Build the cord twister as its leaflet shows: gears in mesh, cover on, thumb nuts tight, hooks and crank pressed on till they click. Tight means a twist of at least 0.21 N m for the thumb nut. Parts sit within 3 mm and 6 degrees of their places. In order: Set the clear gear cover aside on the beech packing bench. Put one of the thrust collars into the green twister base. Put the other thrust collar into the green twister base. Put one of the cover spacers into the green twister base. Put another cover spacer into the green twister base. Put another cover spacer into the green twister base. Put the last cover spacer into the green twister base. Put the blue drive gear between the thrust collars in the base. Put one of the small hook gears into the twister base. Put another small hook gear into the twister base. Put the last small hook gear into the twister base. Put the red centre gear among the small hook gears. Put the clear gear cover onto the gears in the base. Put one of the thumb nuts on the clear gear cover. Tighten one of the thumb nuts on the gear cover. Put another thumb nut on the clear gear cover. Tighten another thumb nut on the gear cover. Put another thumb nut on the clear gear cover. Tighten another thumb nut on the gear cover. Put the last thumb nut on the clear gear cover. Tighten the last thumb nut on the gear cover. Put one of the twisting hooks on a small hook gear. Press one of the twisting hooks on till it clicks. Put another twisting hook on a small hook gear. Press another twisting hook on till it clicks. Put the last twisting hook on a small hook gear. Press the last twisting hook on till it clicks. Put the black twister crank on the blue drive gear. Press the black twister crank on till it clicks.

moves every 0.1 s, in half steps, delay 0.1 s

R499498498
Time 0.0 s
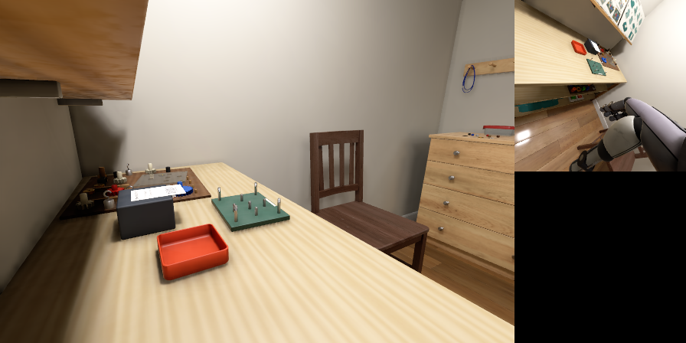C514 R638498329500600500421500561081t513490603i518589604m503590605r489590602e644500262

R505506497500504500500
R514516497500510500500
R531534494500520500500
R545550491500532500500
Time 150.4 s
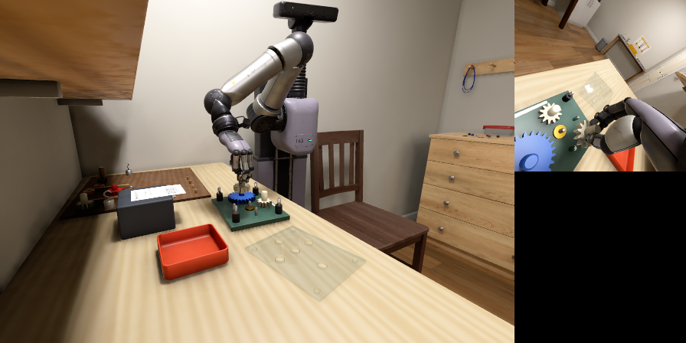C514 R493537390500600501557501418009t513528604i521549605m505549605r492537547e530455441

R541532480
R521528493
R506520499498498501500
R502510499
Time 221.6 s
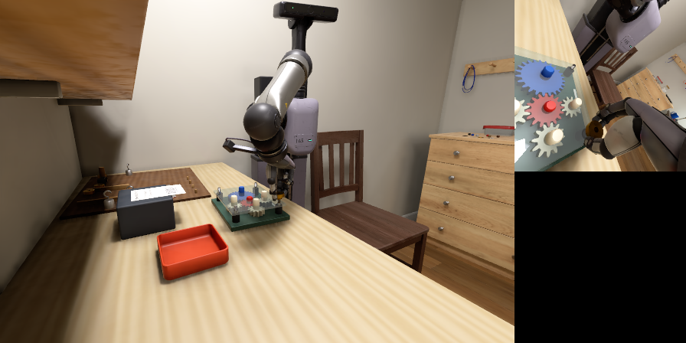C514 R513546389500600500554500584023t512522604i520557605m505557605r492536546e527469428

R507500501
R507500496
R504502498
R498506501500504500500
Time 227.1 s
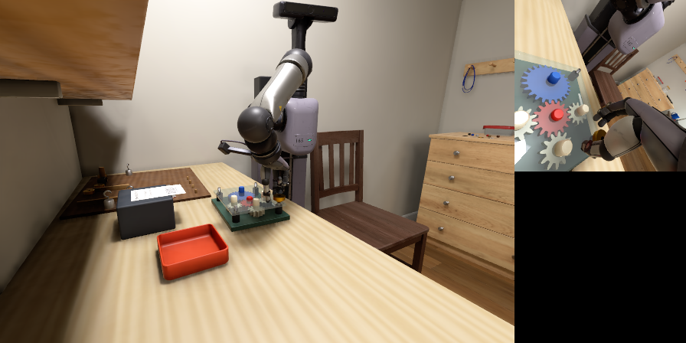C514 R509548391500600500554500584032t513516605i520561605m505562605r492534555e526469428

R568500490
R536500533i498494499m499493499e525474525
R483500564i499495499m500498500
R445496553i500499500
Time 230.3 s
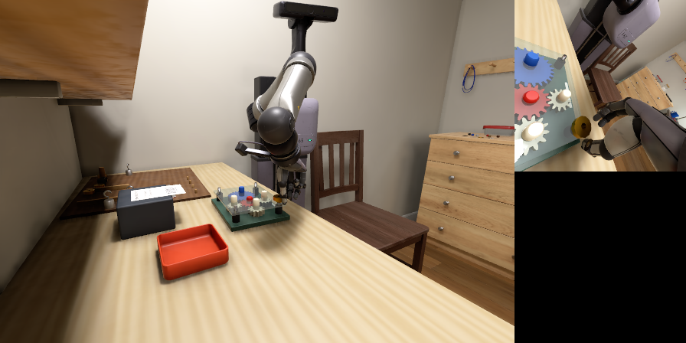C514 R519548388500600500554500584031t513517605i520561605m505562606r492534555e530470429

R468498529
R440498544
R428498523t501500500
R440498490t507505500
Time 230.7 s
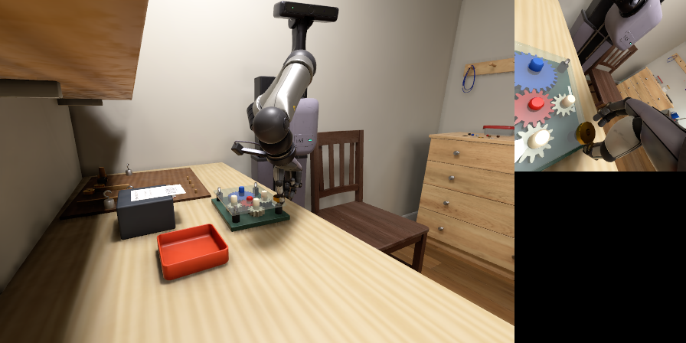C514 R516548391500600500554500584036t506513604i520561605m505562606r492534555e529468429

R493498454t506507499
R543500438t502502499
R566500471m500499499
R559500511t499499500i499498500m499493498
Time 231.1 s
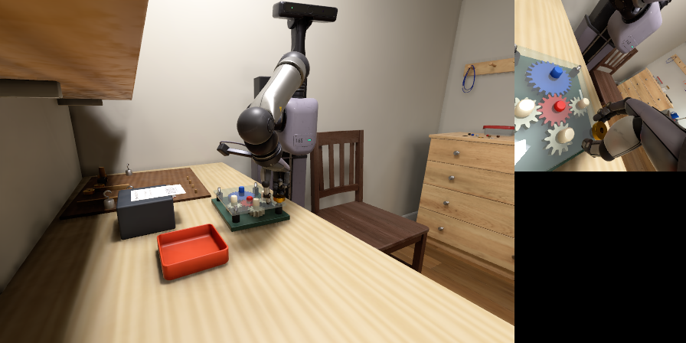C514 R511548387500600501554499584035t514518604i521563605m506568607r492534555e525471426

R509500550i498493500
R460498565m500499500
R437496534i500499500
R445498491i500501500
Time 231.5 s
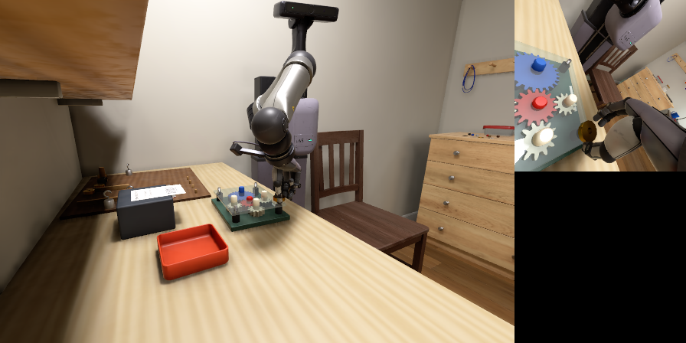C514 R515548391500600500554500584036t508512604i520561606m505561605r492534555e529469429

R495498453t504506500
R542498439t501502500
R566498471
R558500510m499493499
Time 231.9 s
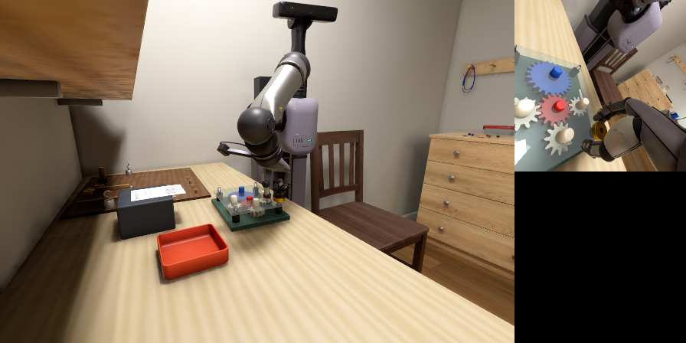C514 R511548387500600501554499584036t513517604i520564606m506568606r492534555e526472426

R511500549i499493499e520466528
R460498565
R437496534i500499500
R443498492m500501500
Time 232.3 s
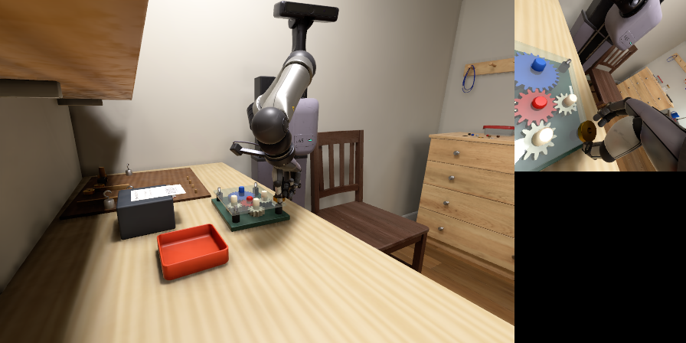C514 R515548391500600500554500584036t508513604i520561605m505561605r492534555e529469429

R495498453t504506500i500501500
R543500438t501502500
R566500471m500499500
R559500511m499492499
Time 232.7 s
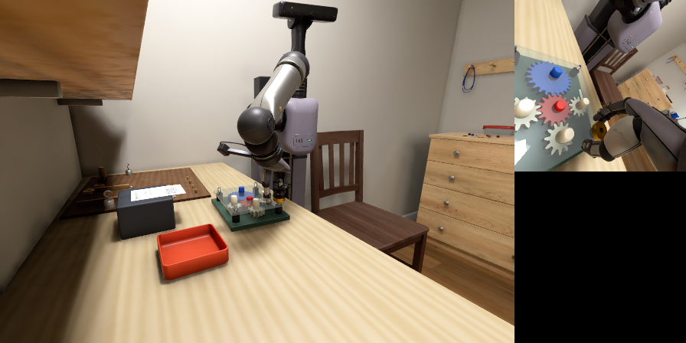C514 R511548387500600501554499584036t513517604i521564606m506568606r492534555e525471426

R509500550i498493499
R460496565i499497500m500499500
R437496534i500499500
R443498492m500501500
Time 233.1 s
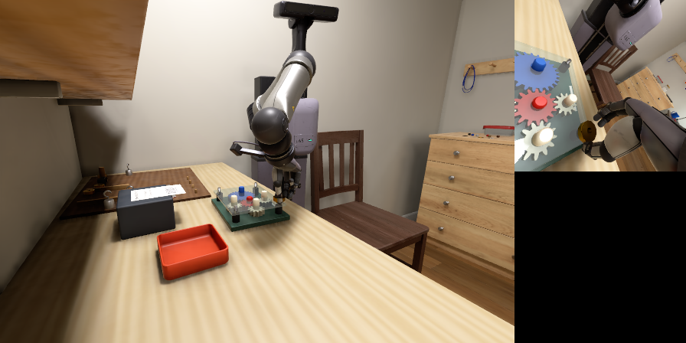C514 R515548391500600500554500584036t508513604i520561605m505561605r492534555e529469429

R495498453t504506500i500501500
R543498438t501502500
R566498471
R559500511m499493499
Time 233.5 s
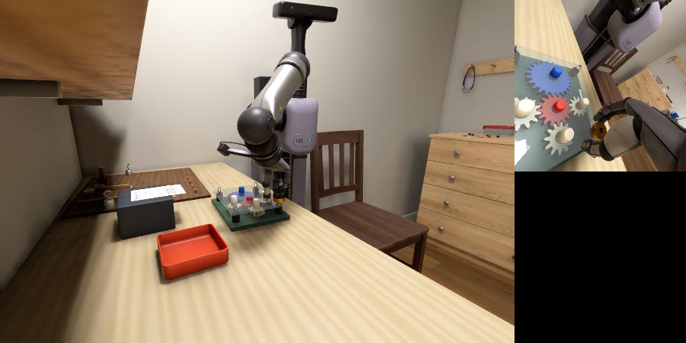C514 R511548387500600501554499584036t513517604i520564605m506568606r492534555e525471426

R509500550i499493499
R459498563i500497500m500499500
R436496533i500499500
R443498492
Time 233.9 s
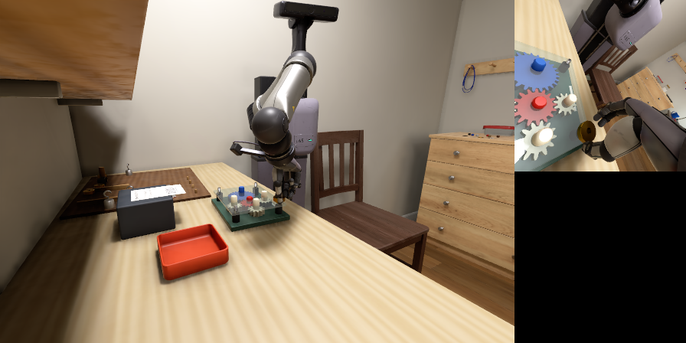C514 R515548391500600500554500584036t508513604i520561605m505561605r492534555e529469429

R495498453t504506500
R543500438t501501500
R566500471
R559500511m499493498
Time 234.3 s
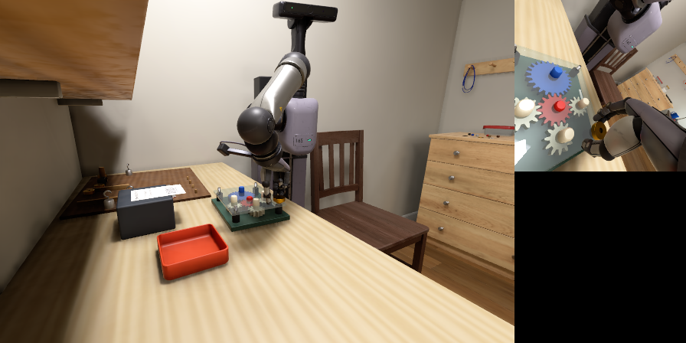C514 R511548387500600501554499584036t513517605i521563605m506568607r492534555e526472426

R509500550e520466528
R460498565m500499500
R437496534
R445498491
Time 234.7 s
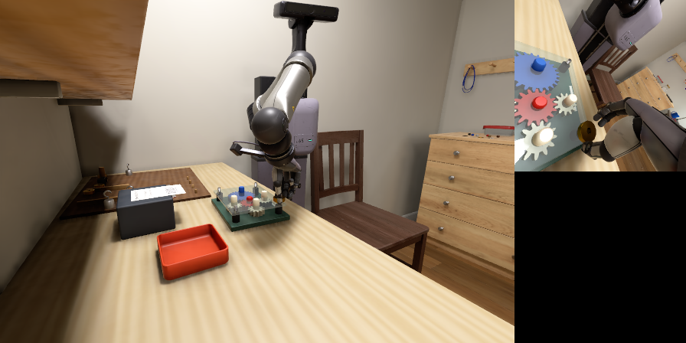C514 R515548391500600500554500584036t509512605i520561605m505561605r492534555e529469429

R495498453t503506500
R543498438t501502500m500501500
R565498469
R558500510m499493499
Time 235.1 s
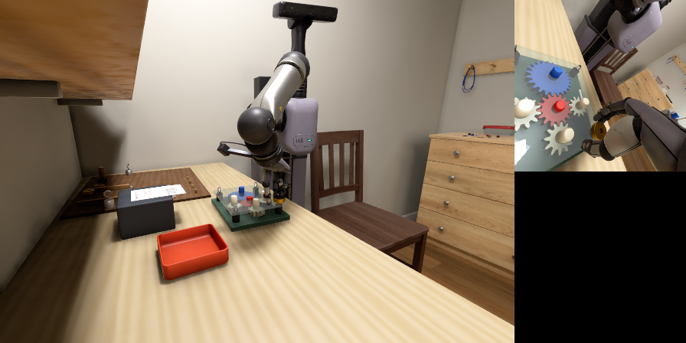C514 R511548387500600501554499584036t513517605i521563605m507568606r492534555e525471426

R509500550
R460498565
R437496534
R443498492
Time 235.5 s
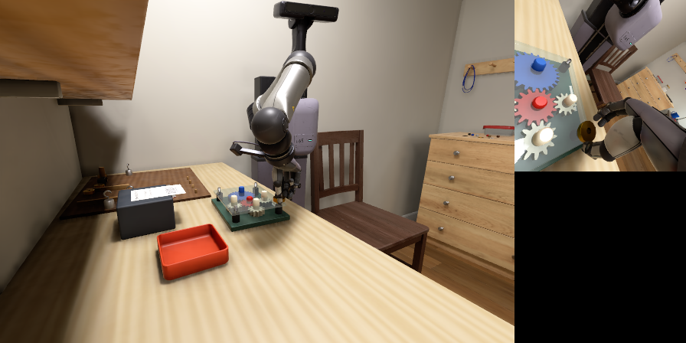C514 R515548391500600500554500584036t508513605i520561605m506561605r492534555e529469429

R495498453t504506500m500501500
R539500438t501502500
R543500470
R520500507i499499500m498492499
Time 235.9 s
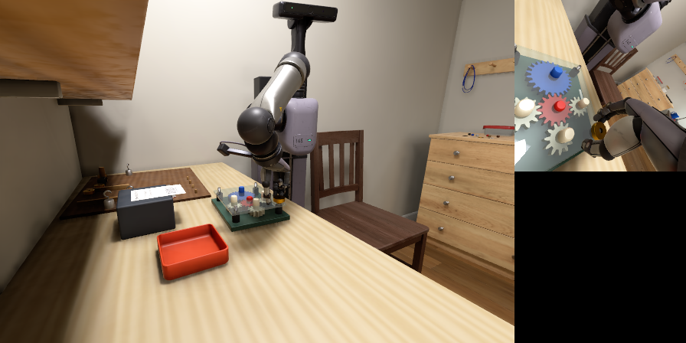C514 R511548387500600501554499584036t513517605i521563605m507569607r492534555e525472426

R503502523i497493500m499493499
R498502522i498493500m500498500
hold
Ri500500499m500501500
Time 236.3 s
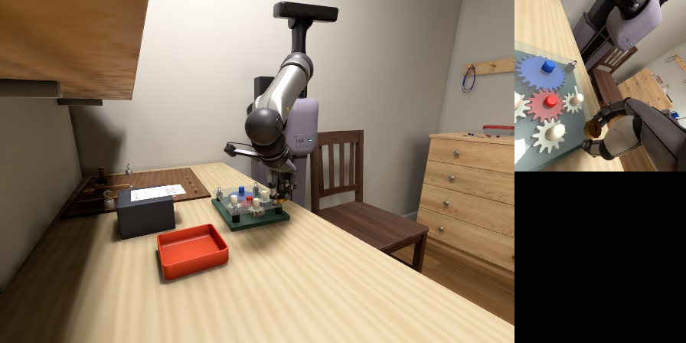C514 R513549388500600500554500584031t513517605i519561606m505561605r492534555e527471427

Ri501501500
Ri501502500
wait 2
Rt500504499i500498499m500498499
R503500501t500511498i499494499m500494498r500500499
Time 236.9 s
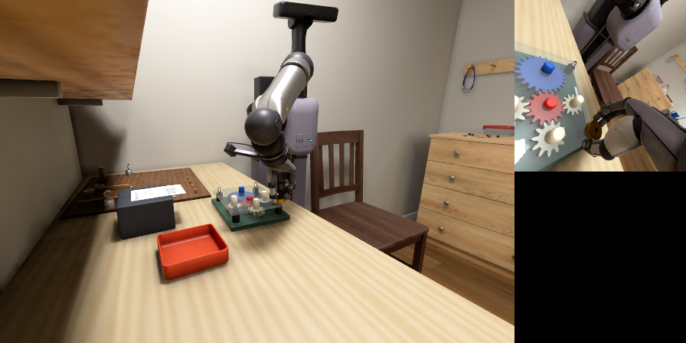C514 R513549389500600500554500584031t513518605i520562605m505561605r492534555e528471427

Rt499505500i500496500m500495500r500500501
Rt500498501i500500501r500500501
Rt501508498i500498499m500498499r499500500
Rt502519494i499493498m500494497r500500497
Rt501517495m500495498
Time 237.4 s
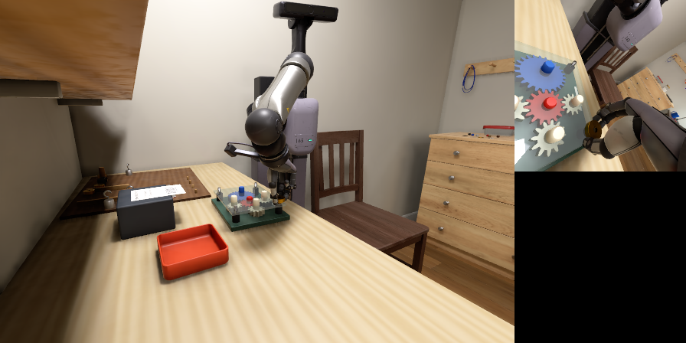C514 R514549389500600500554500584024t513521604i520558605m505558605r491534555e528471427

Rt501517495m500494498
R502498504500516500500t502517495i499492499m500493498r500500498
R502498504500544500500t502519494i499492498m500492497r500500498
R502498504500572500500t503521493i499490498m499491497r500500498
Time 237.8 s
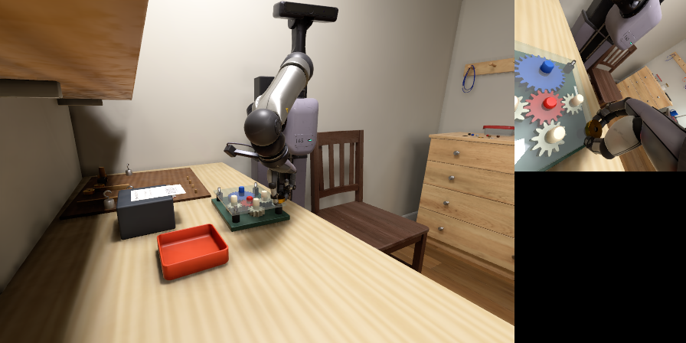C514 R514549389500600500558500582023t512522604i520558605m505558604r492534552e527471427

R502498504500588500500t504524491i498490497m499490496r500500498e483470511
R502496504500594500500t507525490i498489497m499489496r500500498
R504496503500596500500r500500498
R505496502500596500500r500501498
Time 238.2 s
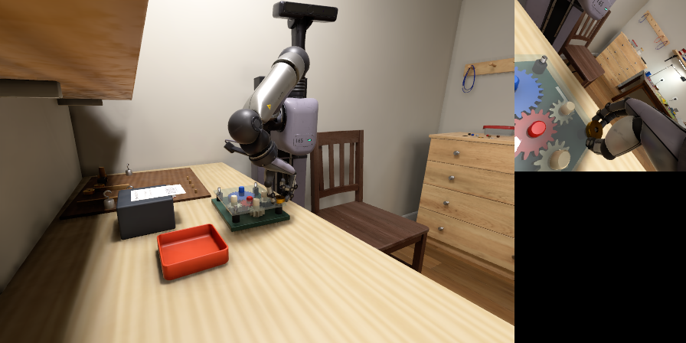C514 R513549389500600500588500547021t509523604i520557605m505557604r492534549e525467429

R504496500498596501500
R504496500498580501500t510525491
R503496501498552501500
R502498504500526500500t512525490m500492497r500501499
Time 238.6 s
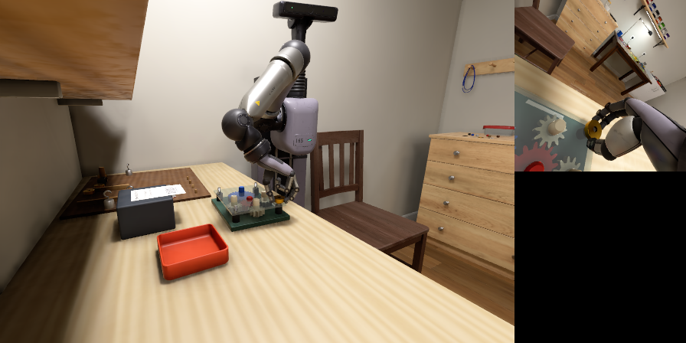C514 R514549388500600500600500499020t508523603i521557605m504555604r492535548e526462433

hold
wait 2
Rt511519494i498491498m500494498
Rt504506499i499497499m500498499
Rt500499500i500501500m500501500
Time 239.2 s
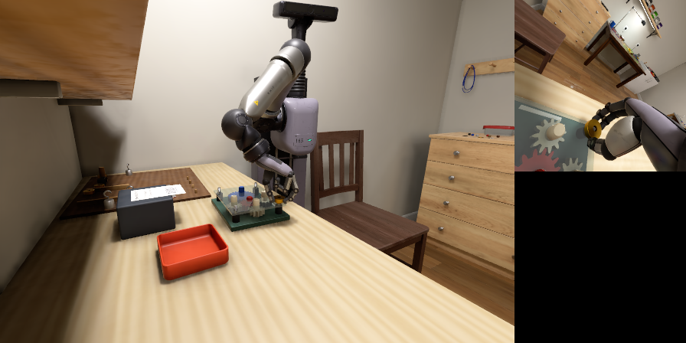C514 R513549388500600500600500492020t508524603i521557605m504555604r492536547e527461433

Rt500498500i500502500m500502500
Rt501497500i500503500m500503500
Rt501497500i500504500m500504500
Rt504494500m500506500r500499504
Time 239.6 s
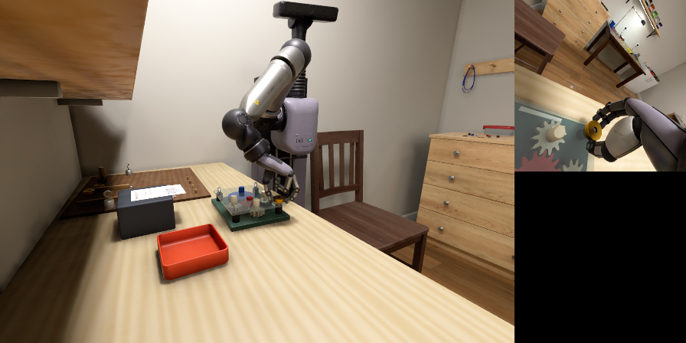C514 R514549389500600500600500492026t506520603i521560605m504558604r492536547e527461434

Rt505495501m501504501r500498505
Rt504497501i499501500r500498506
Rm501501501r500499505
R501498502500492500500t501501500
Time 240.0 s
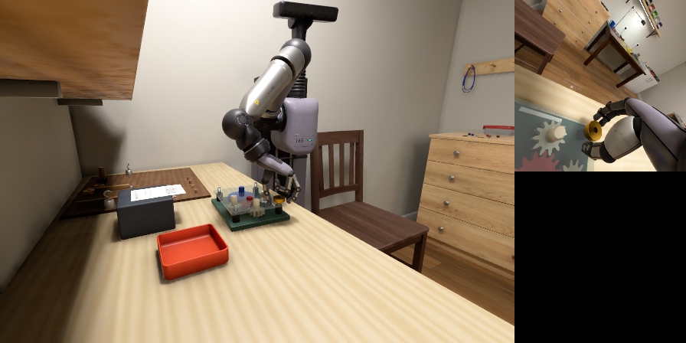C514 R514549389500600500600500492035t511515604i520563605m505563605r492534553e527461434

R503498501500456500500t501501500
R503498501500412500500
R503498501500378500500
R501500502500372500500
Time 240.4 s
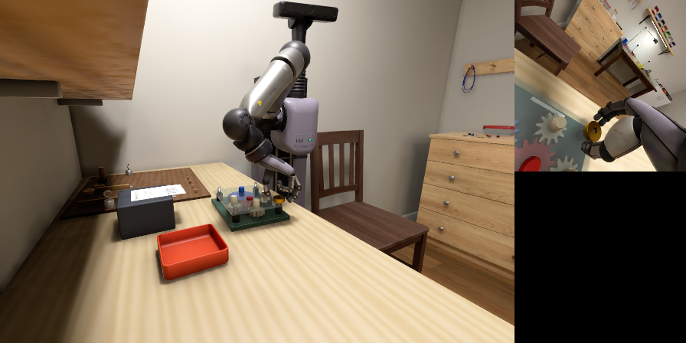C514 R514549389500600500598500521035t512516604i520563605m505563605r492534555e526463432

R499498503500404500500
hold
hold
Rt500504500i500497500m500496500
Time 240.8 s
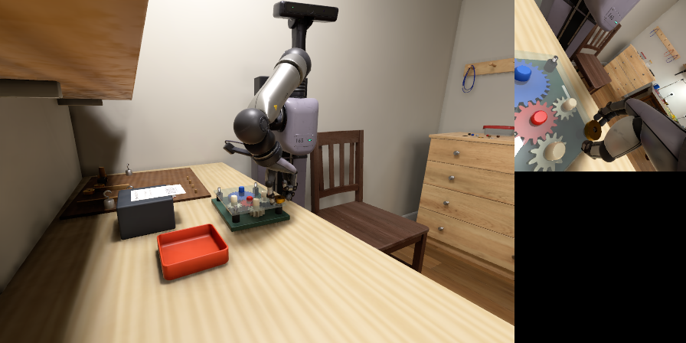C514 R514549389500600500575500566034t512516604i520563605m505563605r492534555e526468428

Rt500505500i500496500m500495500
Ri500496500m500495500
Rt500504500i500496500m500495500
Rt500499500i500496500m500495500
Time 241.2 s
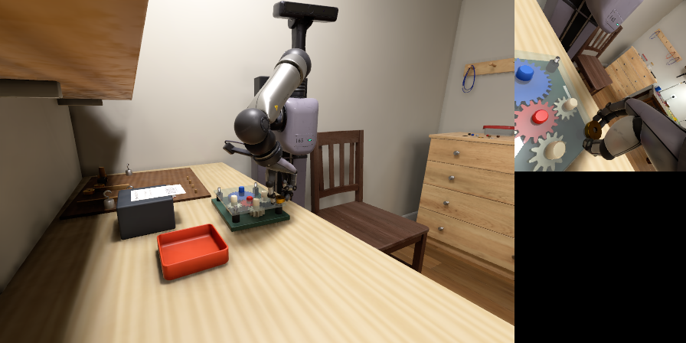C514 R514549389500600500574500567026t512519604i520559605m505558605r492534555e526468428

Rt501500500i500501500m500499500
Rt501511497i499496499m500496498r500500499
Rt502523493i499491498m499491496r500500498
R500498500500504500500t503528489i499487496m499487494r500500497
R501498502500530500500t503526490
R501498502500558500500t503526491i498486496m500487495r500500498
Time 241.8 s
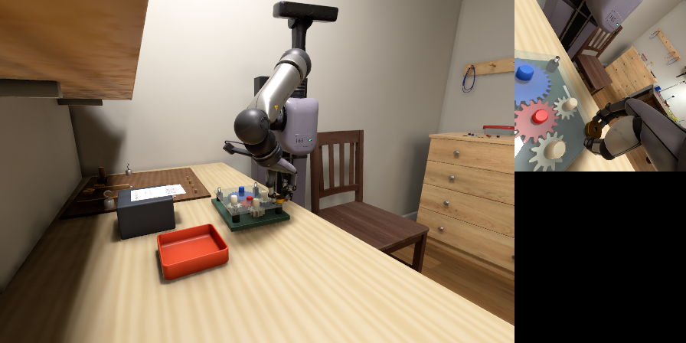C514 R514549389500600500575500566022t512522604i520557605m505556605r492534553e526468428

R502498504500582500500r500500498
R501498502500590500500t506526490i498487496r500500498
R501498502500594500500
R501498502500590500500t511526491r500500498
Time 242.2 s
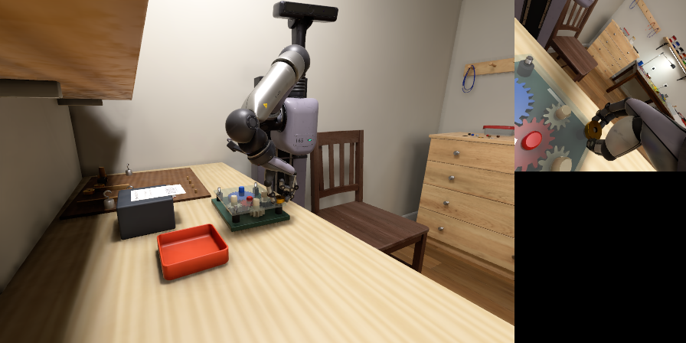C514 R514549389500600500594500534020t506523603i521556605m505555605r492534550e525465430

R501498502500566500500
R499496507500538500500t515525491i497487496r500501498
R500496509
hold
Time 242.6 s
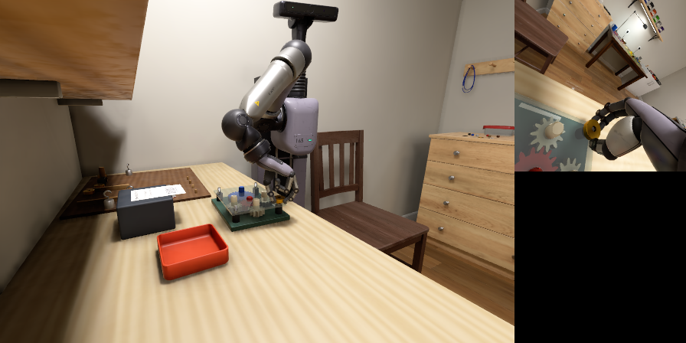C514 R514549388500600500600500494016t504525603i521556605m505553604r492534548e527462433

Rt518524491i496486495r500501499
hold
Rt510513497i498493498m500495498
R502496508t498501500i501499500m500499500r500499501
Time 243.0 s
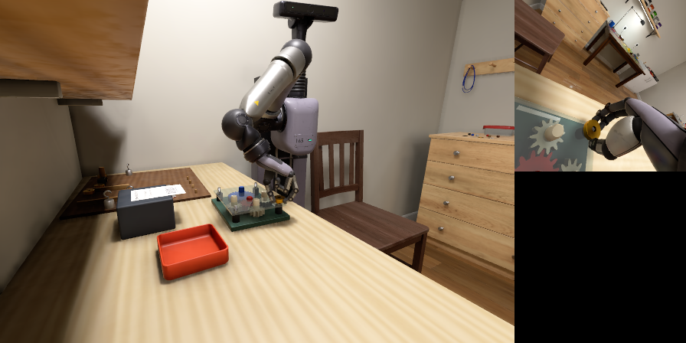C514 R514549388500600500600500492018t506524603i520557605m505553604r492535547e527461433

R502494508t498500499i501501500m500501500
R501492506t500499500i501502500m500502500
R500482504t501498500i501504500m500503500
R500464504t504493500i500507500m500507499r500500502
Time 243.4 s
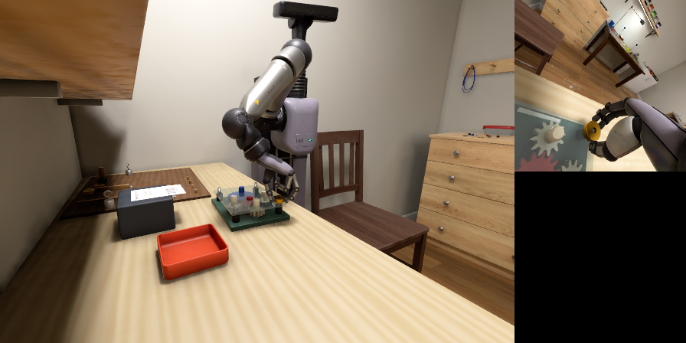C514 R514548389500600500600500491023t503522603i521558605m505556605r492534548e527461434

R499438498t506491500i500507500m500508499r500500503
R497410490500502500500t506492501i499505500m500508500r500499505
R489404467500510500500t505496501i499502500m500504501r500500505
R475420436500522500500r500500504
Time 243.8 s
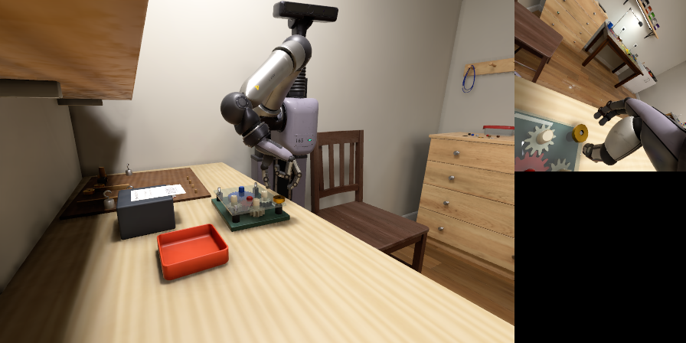C514 R513538388500600500600500491040t509513604i521566605m505565605r492534552e528458437

R455448422500532500500t502500500
R438474427500542500500
R421494463500546500500t501500500
R405504513498550501500e462486502
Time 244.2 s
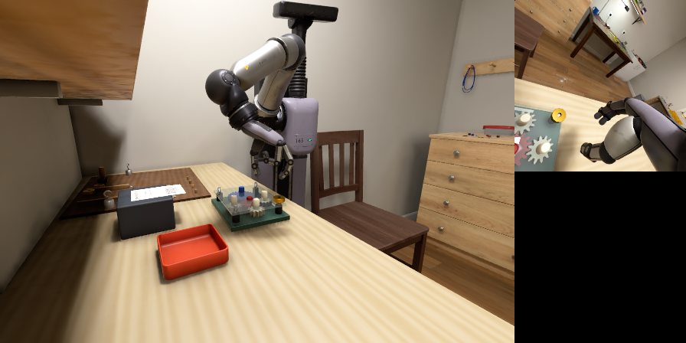C514 R506530376500600501596500473041t512512604i520566605m505566605r492534555e523458435

R393508554498550501500
R387508577498552501500
R386510587500550500500
R387512589501550502500
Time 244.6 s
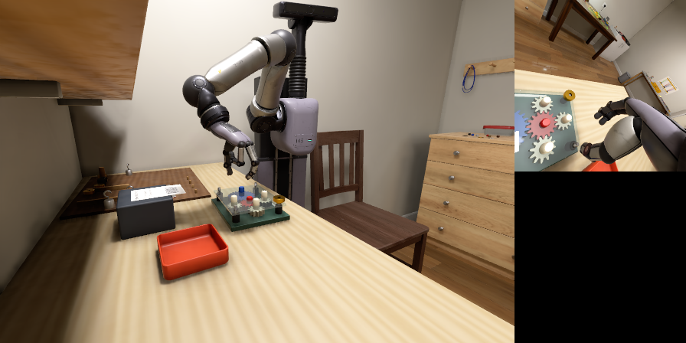C514 R488531383500600500585500447041t512512604i520566605m505566605r492534555e517455436

R387512589501550502500
R387512589501550502500
R385512590500550500500
R385514590500552500500
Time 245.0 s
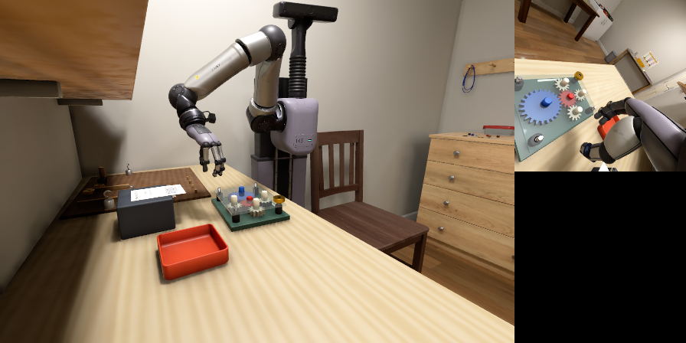C514 R469533398500600500566500425041t512512604i520566605m505566605r492534555e510451438

R387512589500552500500
R387512589501552502500
R386512587501550502500
R386514587503550501500
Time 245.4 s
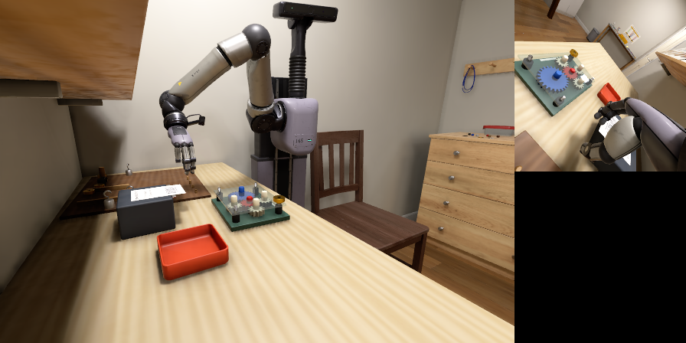C514 R450536412500600499541499409041t512512604i520566605m505566605r492534555e499450439

R384514588503550501500e417510511
R387512589501550502500
R387512589501550502500
R387512589501552502500
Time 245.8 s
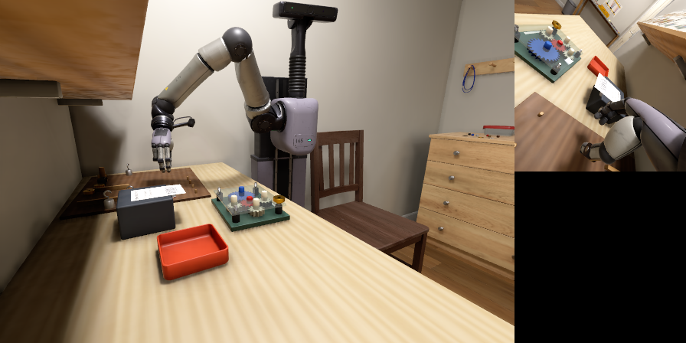C514 R431538426500600500514500401041t512512604i520566605m505566605r492534555e486452441

R384512588501552502500
R386512587500552500500
R386512587500550500500
R387514589501550502500
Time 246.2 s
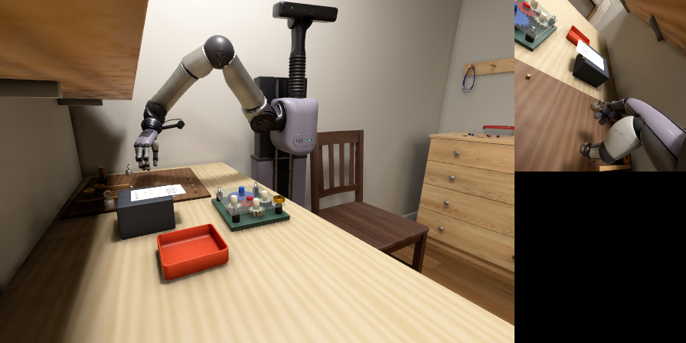C514 R412540441501600500485500401041t512512604i520566605m505566605r492534555e472456444

R386512587501550502500
R386512587501552502500e426558520
R386512587501552502500e427564521
R386512587501552502500
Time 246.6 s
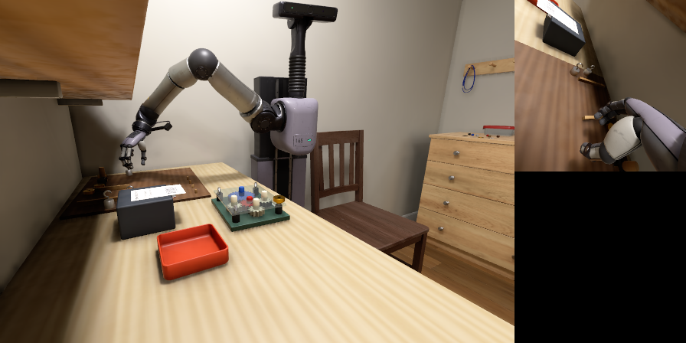C514 R393542455501600500457500410041t512512604i520566605m505566605r492534555e460463448

R386512587499550503500e432578530
R387512584499550503500e435588531
R386512576499550503500e440594533
R387512559501552502500e447596533
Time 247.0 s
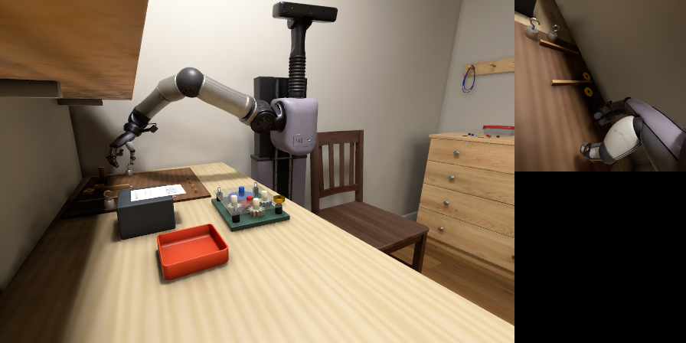C514 R373545469501600500433500426041t512512604i520566605m505566605r492534555e448476452

R392512536499550503500
R400510509499546503500
R418508492499538503500
R442506486499528503500
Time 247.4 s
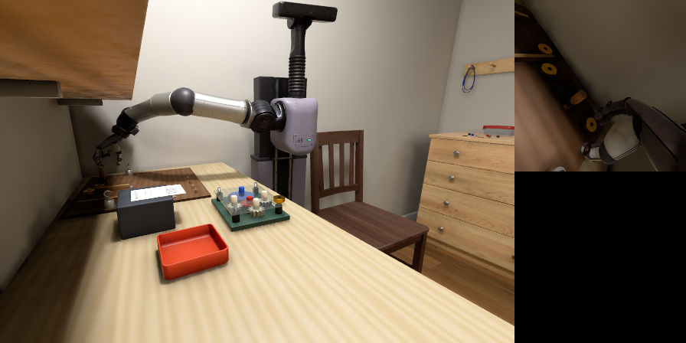C514 R356547475501600500416501446041t512512604i520566605m505566605r492534555e440490458

R466504487499518503500
R482500492
R493500495
hold
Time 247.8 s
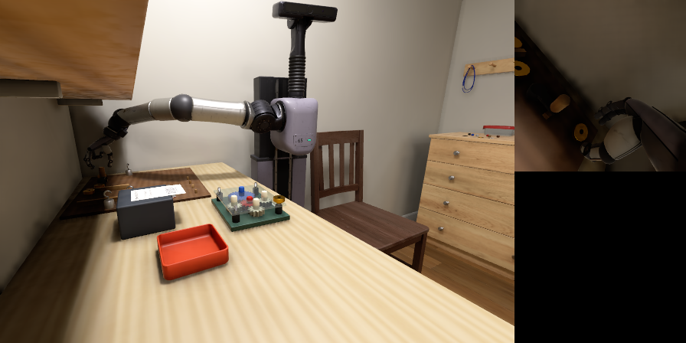C514 R349548474500600500411500455041t512512604i520566605m505566605r492534555e438495461

hold
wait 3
R504498498
R505498497
hold
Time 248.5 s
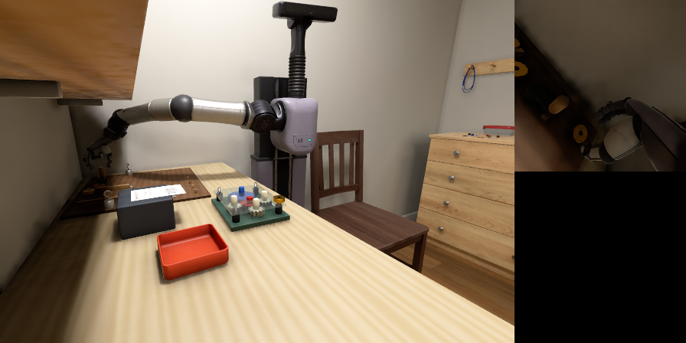C514 R349548474500600500411500455041t512512604i520566605m505566605r492534555e438495461

hold
hold
R504516495
R505534493
R506546494t501505500i499497500m500498500
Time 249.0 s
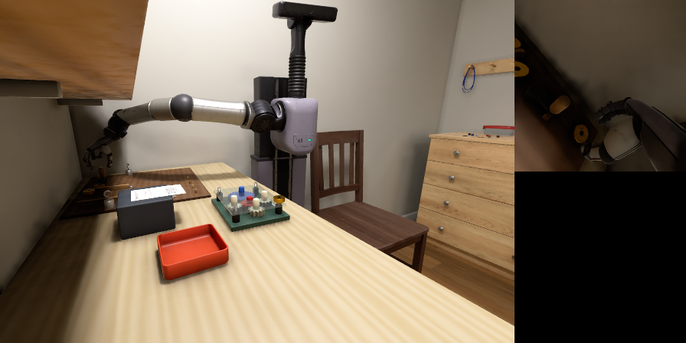C514 R349549473500600500410500455041t512512604i520566605m505566605r492534555e438495461

R504546495t501503500i500498500
R504532498t501506500i500497500m500497500
R504518498t500499500i500499500m500499500
Rt500499500
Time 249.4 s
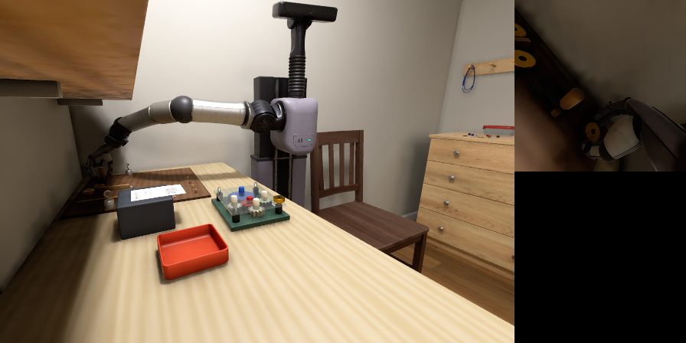C514 R350556473500600500411500455035t513516604i520564605m505564605r492534555e438496461

Rt500503500i500496500m500496500
Ri500495500m500495500
Ri500495500m500495500
Rt500504500i500495500m500495500
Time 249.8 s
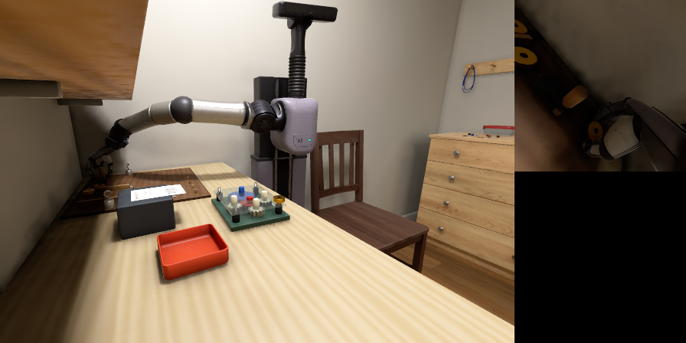C514 R350557472500600500411500455029t513518604i520560605m505560605r492534555e438497461

Ri500495500m500497500
Rt500499500i500495500m500501500
Rt500505499i499498499m500497499
Rt501513497i499496498m500494497r500500498
